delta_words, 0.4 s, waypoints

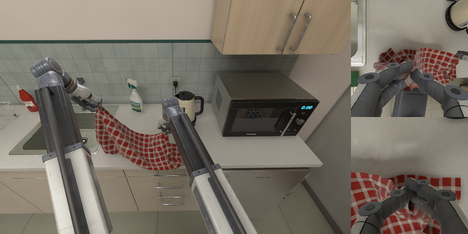R -57 623 638, -14 94 30, 99 14 2, 0, tips 0 -4 146, 12 1 147, -12 8 146. L -364 427 588, 28 90 35, 96 -29 -4, 0, tips 0 10 145, 12 -4 146, -12 -4 146. Camera 763, 0 63 77, 100 0 0

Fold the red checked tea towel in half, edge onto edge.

R right 60 up 70 tipright 1t500512494i500491495m500492497 L right 20 up 5 away 20 tipaway 3 ccw 1 tipleft 6t500489495i500507496m500507497
